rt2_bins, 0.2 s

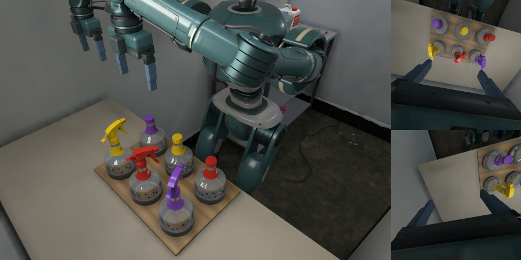R 356 -394 355, 0 0 -100, 0 100 0, 110. L 415 -37 418, 0 0 -100, 0 100 0, 110. Base. Camera 730 486 748, -53 -54 -65, -70 71 -1

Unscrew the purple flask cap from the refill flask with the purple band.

0 127 127 128 128 128 124 0 128 128 128 128 128 128 0 128 128 128
